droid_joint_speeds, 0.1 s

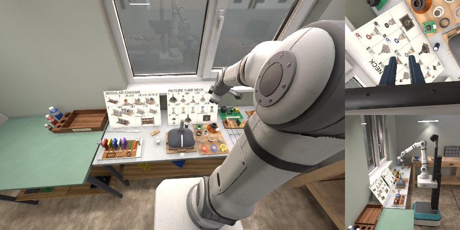R joints 15 0 123 1 27 106, 524 -123 348, 48 -12 -87, -73 48 -48, 21. Torso joints 479. Base. Camera 4 146 771, 69 -4 -72, -5 -100 0

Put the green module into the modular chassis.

[0.40, 0.40, -0.18, -0.12, -0.31, 0.68, 0.81, 0.000, 0.000, 0.000, 0.00]
